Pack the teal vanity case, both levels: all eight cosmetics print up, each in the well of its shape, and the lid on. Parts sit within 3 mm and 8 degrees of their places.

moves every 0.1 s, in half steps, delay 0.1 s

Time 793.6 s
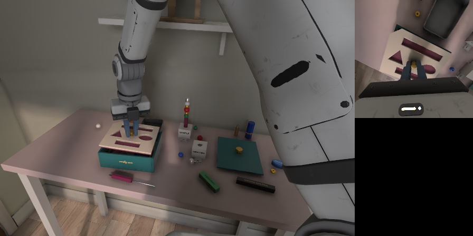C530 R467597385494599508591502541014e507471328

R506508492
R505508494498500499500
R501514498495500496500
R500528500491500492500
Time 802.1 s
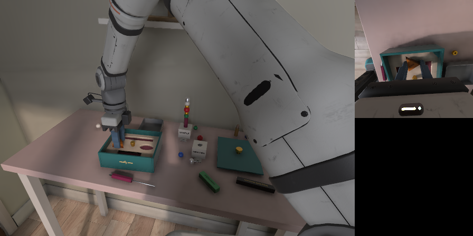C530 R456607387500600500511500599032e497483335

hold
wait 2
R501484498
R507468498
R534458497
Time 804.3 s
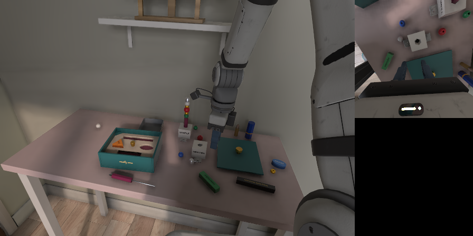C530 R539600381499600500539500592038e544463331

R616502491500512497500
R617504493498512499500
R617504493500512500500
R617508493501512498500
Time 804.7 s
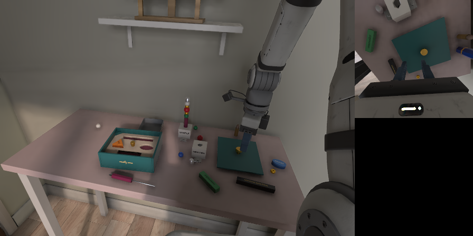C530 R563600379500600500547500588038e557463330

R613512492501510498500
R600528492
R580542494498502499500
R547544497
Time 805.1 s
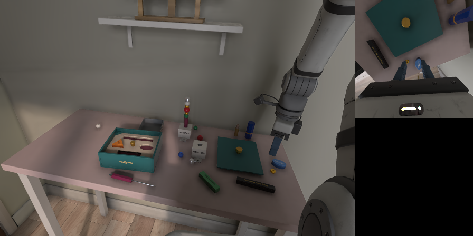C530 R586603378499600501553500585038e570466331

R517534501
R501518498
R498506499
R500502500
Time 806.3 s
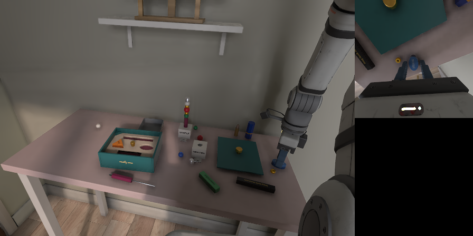C530 R592615378500600500553500585034e576474337

R500504500
hold
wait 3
R500500500500500500490
hold
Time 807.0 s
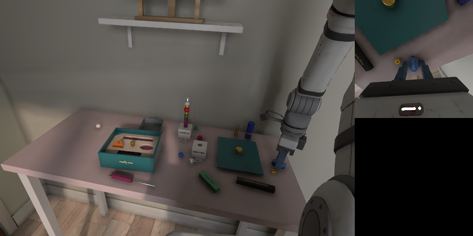C530 R592616378500600500553500585034e576475338

hold
hold
hold
hold
R500482500
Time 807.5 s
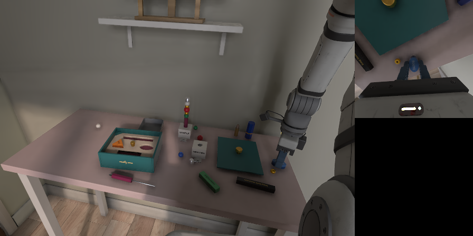C530 R592616378500600500553500585026e576475338

R493462499
R466444501500498500500
R433438502500496500500
R407448506500492500500
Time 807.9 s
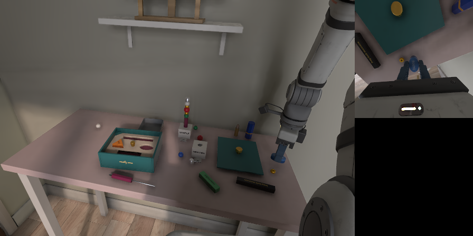C530 R588608378500600500552500585026e573470334

R391464506500488500500
R384478506500486500500
R383482507500484500500
R381484506499484502500
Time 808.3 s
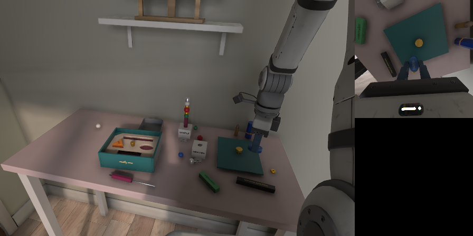C530 R566601379501600500545500589026e559463331

R383484507500484503500
R381486506500484503500
R381486506500484500500
R383484507500484500500
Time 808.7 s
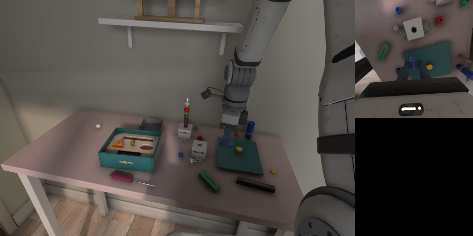C530 R545598380500600500536500593026e546461329

R383484507502484501500
R383484507500484503500
R383486507499484502500
R381486506499484502500
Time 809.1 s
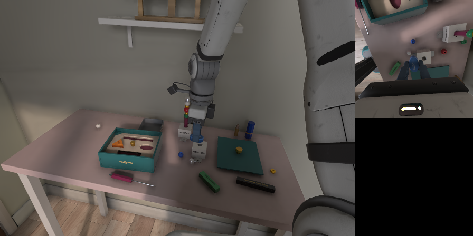C530 R517594382500600500524500597026e534461328

R381486506500484500500
R383488507502486501500
R386494507499488502500
R398508507499492502500
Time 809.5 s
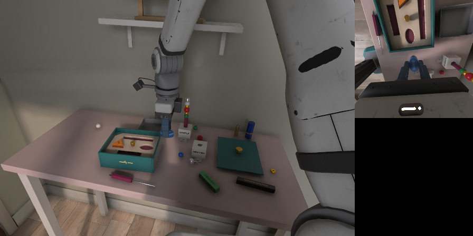C530 R493592383501600500513499599026e522464327

R417524504
R451532503502498501500
R482530500
R500518500
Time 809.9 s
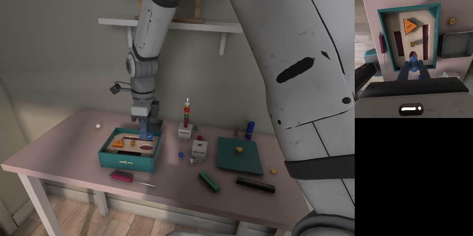C530 R479597384501600500510500599026e512469329

hold
R500502500
hold
hold
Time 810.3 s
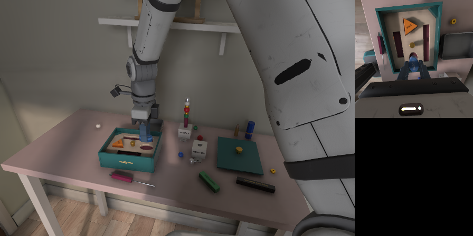C530 R479598384500600500510500599026e511471330

hold
R501512498
R503526500
R503536500
R500534500
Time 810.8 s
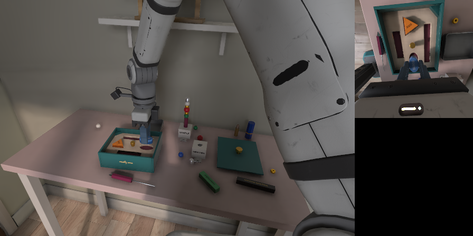C530 R479601384500600500510500599026e511472332

R500526497
R500518500
hold
hold
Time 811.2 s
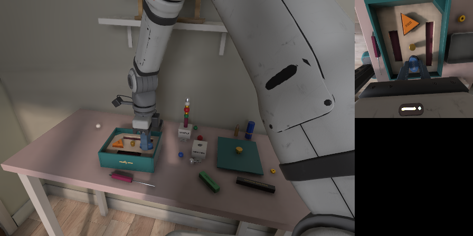C530 R479607384500600500510500599026e509475334

hold
R500502500500500500506
hold
hold
hold
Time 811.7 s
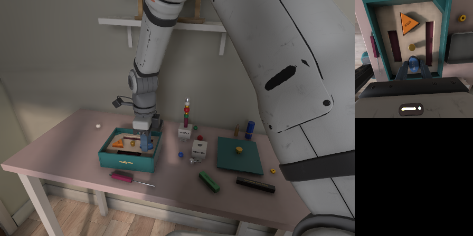C530 R479607384500600500510500599032e509475334

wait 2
R501482498
R505468497
R530458489
R558462480500502500500
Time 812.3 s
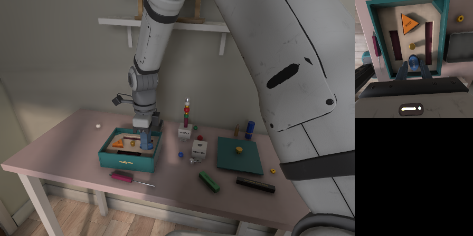C530 R479605384500600500510500599032e510473333

R587472470500504500500
R600486463500508500500
R607498461498510499500
R609502462498510499500
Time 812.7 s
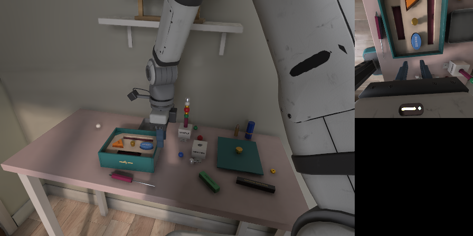C530 R495599378500600501513499599032e520465328

R609504462500508500500
R609504462500508500500
R607504461500510500500
R606504463498510499500
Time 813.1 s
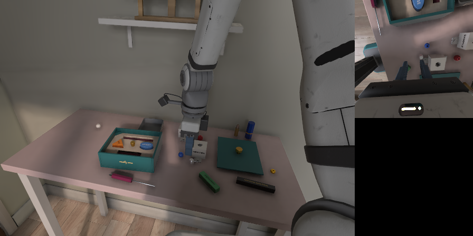C530 R517599370499600500519500598032e531460325

R609504462500510497500
R609506462500510497500
R609510462501510498500
R604516464500508500500
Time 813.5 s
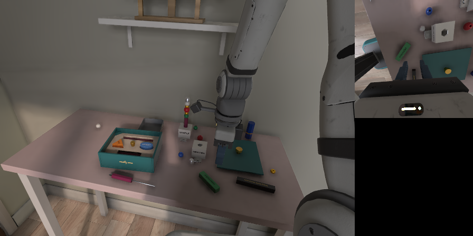C530 R539600363500600500527500596032e543457323

R591530468498506499500
R572544476
R541544485
R517534496
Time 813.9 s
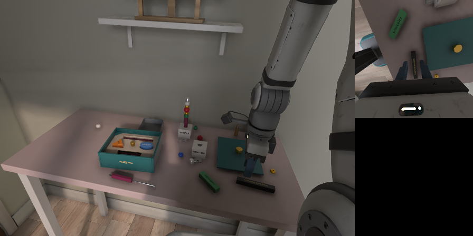C530 R557605357499600500531500595032e555459326

R503518500
hold
hold
hold
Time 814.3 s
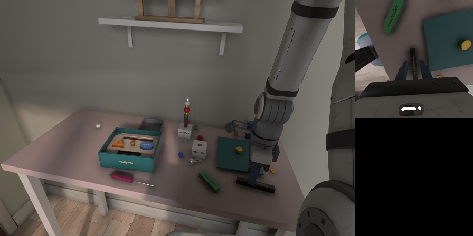C530 R560611356500600500531500595032e557463330

hold
R500512500
R500524500
R500528500
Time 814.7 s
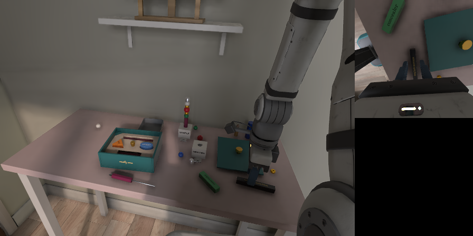C530 R560611356500600500531500595032e557463330

R500522500
hold
R500504500
hold
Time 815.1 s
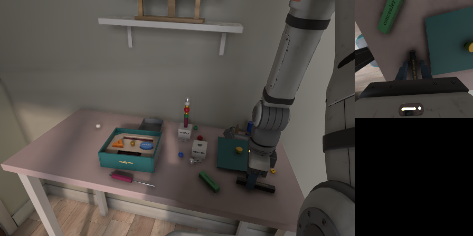C530 R560616356500600500531500595032e557466335

hold
R500500500500500500481
hold
hold
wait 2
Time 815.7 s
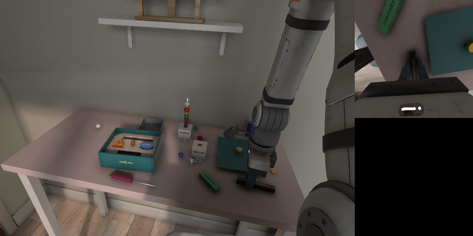C530 R560616356500600500531500595016e557467335

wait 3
R500484500
R496466502
R474448510
R449440521
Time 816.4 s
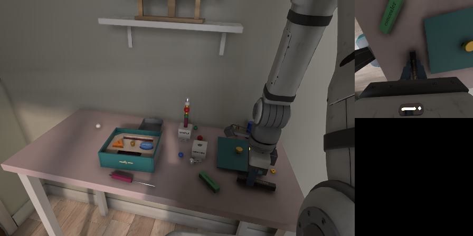C530 R560613356500600500531500595015e557464332

R425446532500496500500
R410460537500494500500
R400474542500494500500
R399482544502494501500
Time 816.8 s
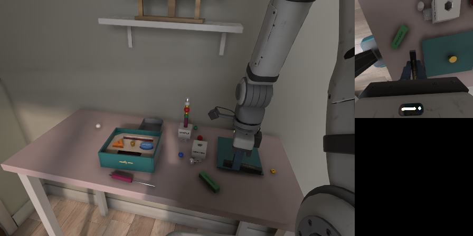C530 R546602361501600500529500596015e547458325

R399484544500492503500
R399484544500492503500
R399486544500492500500
R399486544500494500500
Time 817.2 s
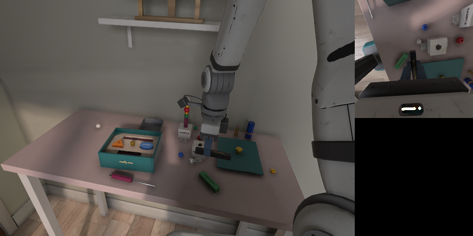C530 R526599370500600500524500597015e536459325

R399484544499494502500
R400484542500492503500
R400484542502492501500
R399486541502494501500
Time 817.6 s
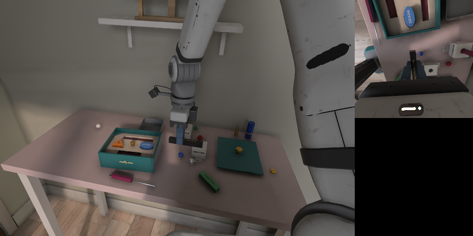C530 R507596378500600500520500598015e525463327

R399484544500494500500
R399486544500492500500
R399490544
R402496541500494503500
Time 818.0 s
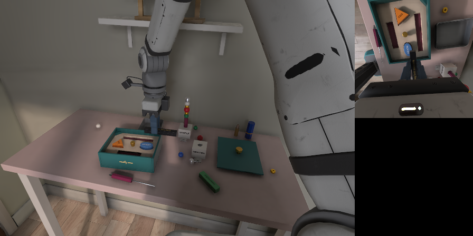C530 R487593387501600500515500599015e515468330

R417512535
R436524528
R463530516
R486526507
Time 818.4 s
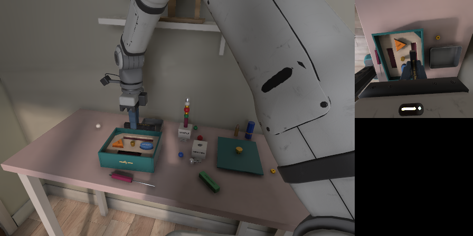C530 R467595395500600500511500599015e506477335

R500516500
R503508500
hold
hold
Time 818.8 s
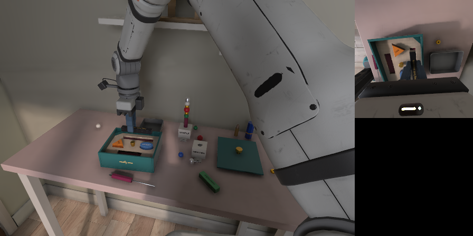C530 R465599396500600500512500599015e505480337

hold
R503512500500498500500
R504526498
R504534498
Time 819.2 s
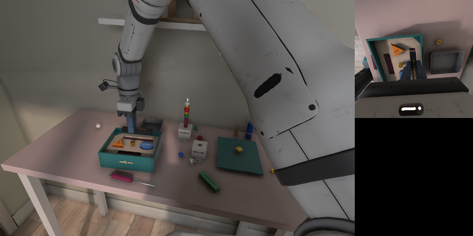C530 R465599396500600500511500599015e505481337

R501532498
R501526498
R500520500
hold
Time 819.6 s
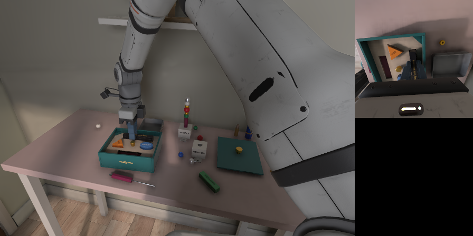C530 R466607396500600500511500599015e503484339

hold
hold
R501500498500500500507
hold
hold
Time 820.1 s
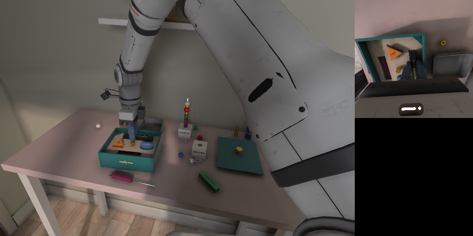C530 R466607396500600500511500599018e503484339

hold
R500500500
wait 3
R500484500
R503466500
R516446490500502500500
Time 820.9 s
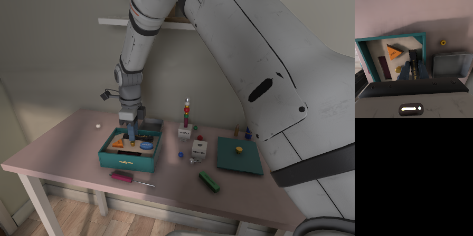C530 R466607396500600500511500599022e503484339

R535440477500506500500
R560454461500518500500
R580476449500528500500
R588496443498536499500
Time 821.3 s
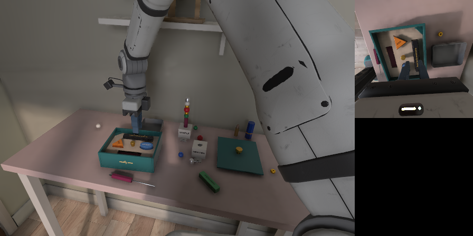C530 R470597393500600500514500599022e509474333

R587504445498538499500
R584508445500540500500
R586510446500540500500
R587510445498540499500
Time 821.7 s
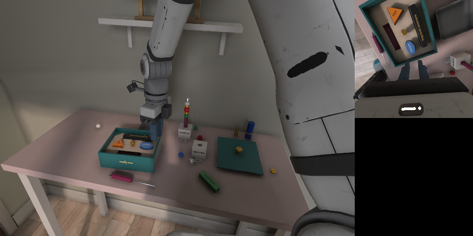C530 R488596382500600500538500592022e518466328

R586510446498538499500
R586510446500538500500
R586510446500540500500
R587516445498538499500
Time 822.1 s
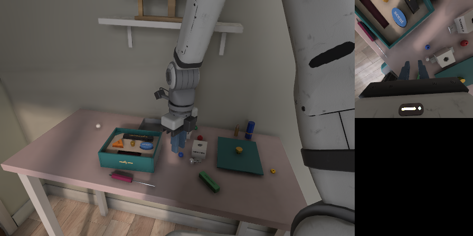C530 R506598371500600500562500578022e527460324

R586522446500536497500
R576538451500526497500
R560548461500516500500
R533546478500508500500
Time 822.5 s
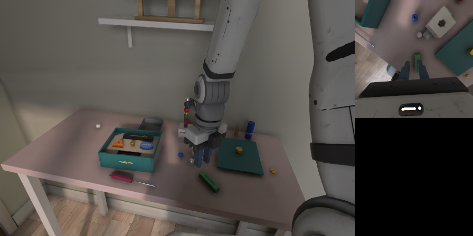C530 R525603358500600500582500558022e534459323

R514534493
R501518498
R500508500
hold
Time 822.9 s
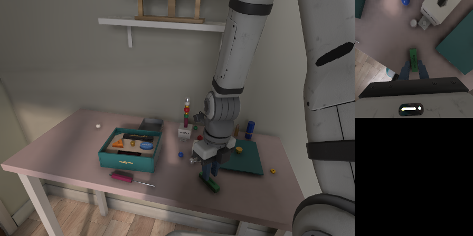C530 R530610356500600500584500555022e536463330

hold
hold
R500510500500500500511
R501522498
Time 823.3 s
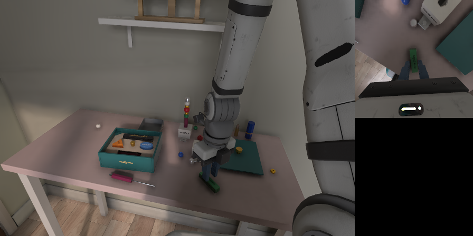C530 R530611356500600500584500555022e535463330

R503526500
R503522500
R500512500
hold
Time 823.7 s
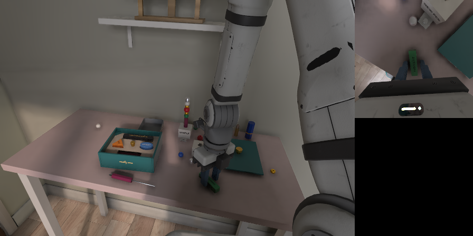C530 R530616355500600500584500555033e535466334

hold
hold
R500500500500500500483
hold
hold
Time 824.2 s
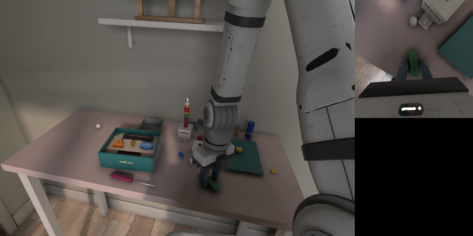C530 R530616356500600500584500555029e535467335

hold
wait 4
R501484498
R497468500
R476446507500494500500
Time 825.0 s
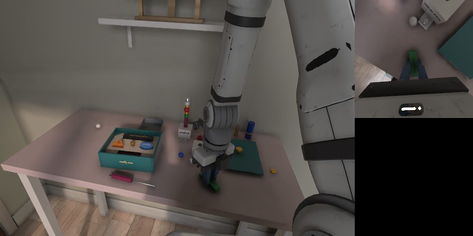C530 R530616356500600500584500555018e535466334

R452436515500486500500
R431442521500474500500
R421456523500468500500
R417468525498464499500
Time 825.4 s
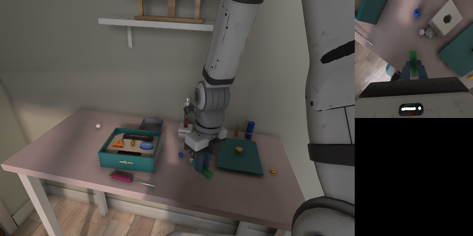C530 R522604358500600501578499562018e532459324

R417474525500462500500
R417478525499462502500
R418480524499462502500
R417482525500462500500
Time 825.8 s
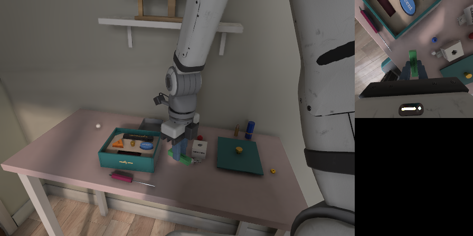C530 R505598363500600500559500581018e524459321

R417480525500464500500
R417480525502464501500
R417482525500464503500
R413486527499464502500
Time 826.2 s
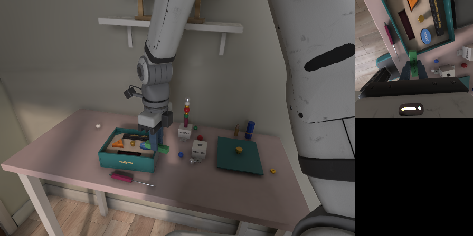C530 R488594368501600500536500593018e517461320

R412492529500466500500
R423510525500474500500
R440526516502486501500
R467532509
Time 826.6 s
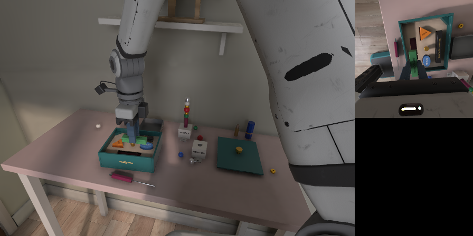C530 R470593373501600500513500599018e509466323

R487528503
R499516502500500500500
R502506501
R502502501
